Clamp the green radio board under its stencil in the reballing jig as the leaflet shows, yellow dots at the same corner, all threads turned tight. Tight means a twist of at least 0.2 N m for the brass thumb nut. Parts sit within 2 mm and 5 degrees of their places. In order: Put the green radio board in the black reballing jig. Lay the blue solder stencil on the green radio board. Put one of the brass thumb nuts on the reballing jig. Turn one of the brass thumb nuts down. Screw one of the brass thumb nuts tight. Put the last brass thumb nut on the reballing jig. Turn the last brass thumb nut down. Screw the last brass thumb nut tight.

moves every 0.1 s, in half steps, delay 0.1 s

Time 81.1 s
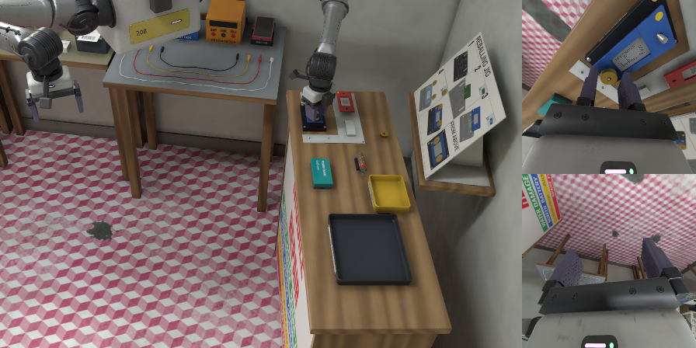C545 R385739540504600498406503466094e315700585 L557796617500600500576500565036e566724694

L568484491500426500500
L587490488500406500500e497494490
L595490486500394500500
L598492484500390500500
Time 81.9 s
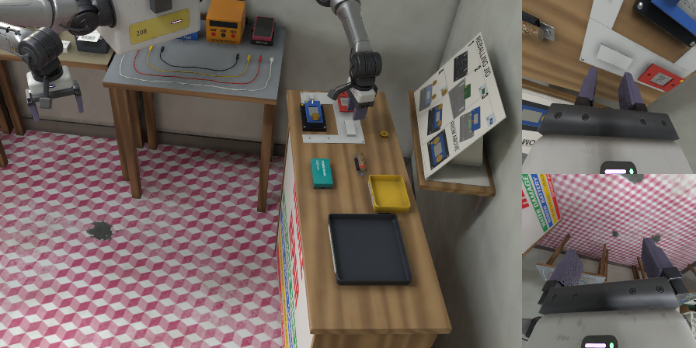C545 R385739540504600498406503466094e315700585 L591792612499600500455500589036e564727685

L594514484499394498500
L576524489499416498500
L553534493500442500500
L526544498500470500500
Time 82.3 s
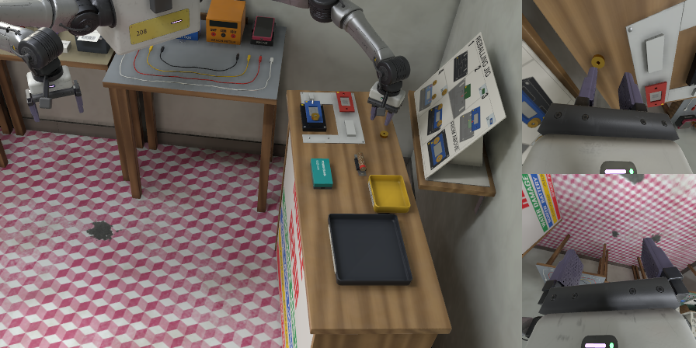C545 R385739540504600498406503466094e315700585 L608795609500600500411500546036e560733674

L508548498501488497500
L502534499
hold
hold
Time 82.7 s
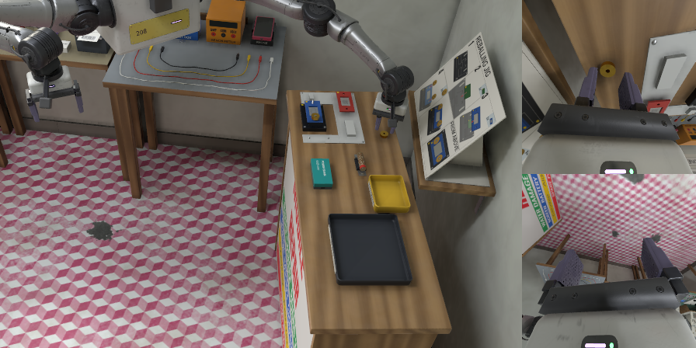C545 R385739540504600498406503466094e315700585 L611803609500600500405500533036e556740667

hold
hold
hold
hold
L502516499
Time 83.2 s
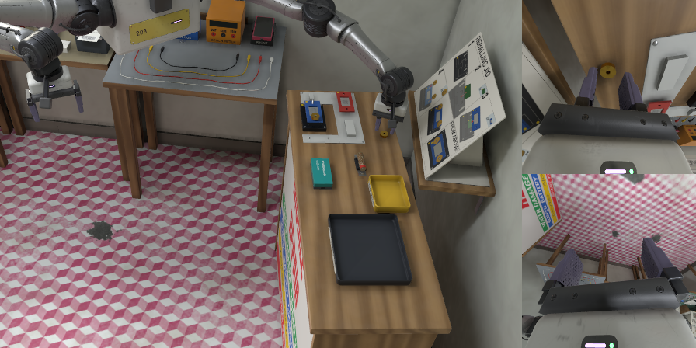C545 R385739540504600498406503466094e315700585 L611803609500600500406500533036e556740667

L503532501
L500538500
L499528498
L500514500
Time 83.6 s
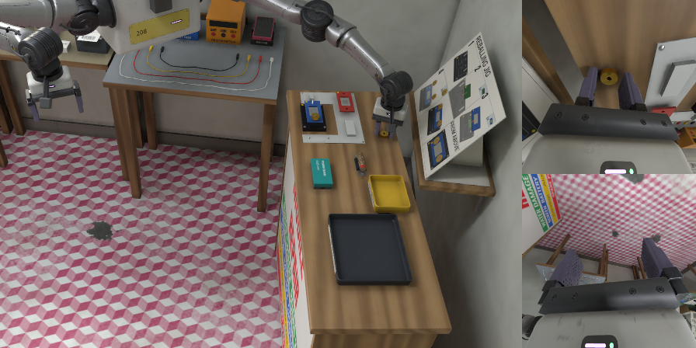C545 R385739540504600498406503466094e315700585 L611809609500600500406500533036e554745664

hold
hold
L500500500500500500477
hold
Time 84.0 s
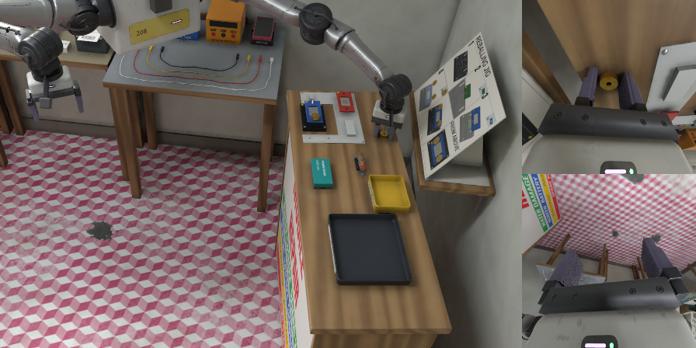C545 R385739540504600498406503466094e315700585 L611810609500600500406500533036e554745664

hold
hold
hold
hold
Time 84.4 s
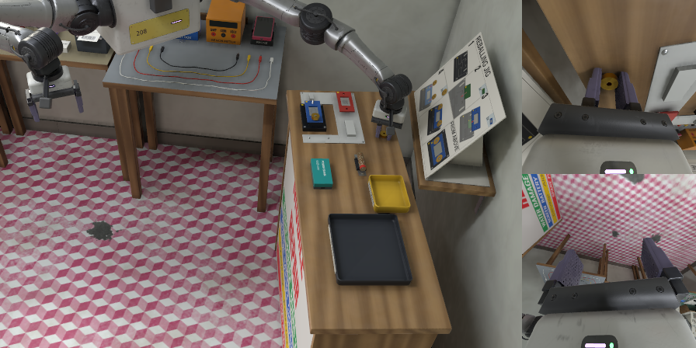C545 R385739540504600498406503466094e315700585 L611810609500600500406500533024e554745664

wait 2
L502488499
L502472499
L502450499
L498438501500498500500
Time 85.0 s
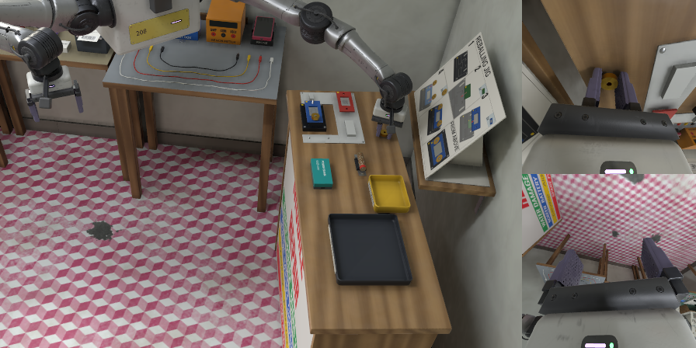C545 R385739540504600498406503466094e315700585 L611806609500600500406500533024e555742666

Re500500500 L489436506498486501500e521442536
L477446512501470502500
L459466522501446502500
L443482528500426500500
